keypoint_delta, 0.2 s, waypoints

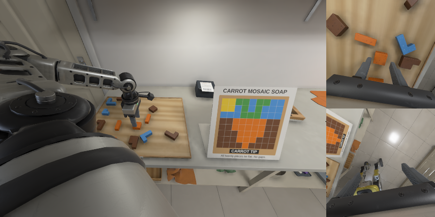R 413 103 -60, 0 100 0, 66 0 -75, 110. L -134 432 395, 1 100 0, -7 0 -100, 50. Base. Head 49 42. Camera 496, 0 67 74, 100 0 0

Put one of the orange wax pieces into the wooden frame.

R500500499 L500515500501500500499500500 B500500500 E500500
